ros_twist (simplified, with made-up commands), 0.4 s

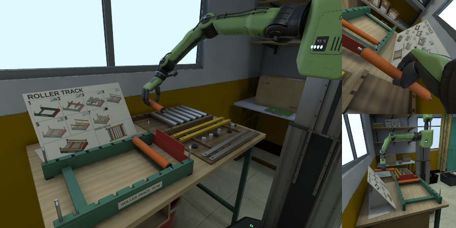R 405 -601 168, -3 -1 -100, 99 11 -3, 25, tips 16 26 124, 20 66 125, 5 65 125, -13 65 121. Base. Camera 768 261 445, -46 -82 -34, -88 48 4

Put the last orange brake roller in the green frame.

twist: {linear: {x: 0.094, y: 0.178, z: -0.010}, angular: {x: 0.01, y: -0.04, z: -0.33}}
gripper: {position: 0.010}
thumb: {thumb_x: -0.004, thumb_y: 0.000, thumb_z: 0.000}
index: {index_x: 0.000, index_y: 0.000, index_z: 0.000}
middle: {middle_x: 0.000, middle_y: -0.004, middle_z: -0.002}
ring: {ring_x: 0.000, ring_y: 0.000, ring_z: 0.000}
cmd_vel: {linear: {x: 0.000, y: 0.000}, angular: {z: 0.000}}
